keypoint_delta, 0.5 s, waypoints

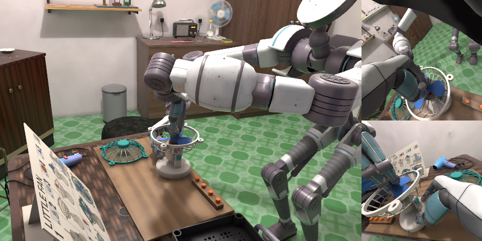R -14 566 980, 33 55 -77, -92 -1 -40, 27, tips 23 25 153, 22 91 155, 9 54 90. L 4 445 936, -1 100 1, -23 1 -97, 17, tips 21 -39 153, 34 -76 155, 9 -76 154. Base. Camera 1338, 2 40 91, 100 -5 0

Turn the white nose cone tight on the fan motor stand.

R501505498498501499506502502t499501501i500498500m500500499 L498501501503500515501500482t499489497i499507498m500505498 B500500500
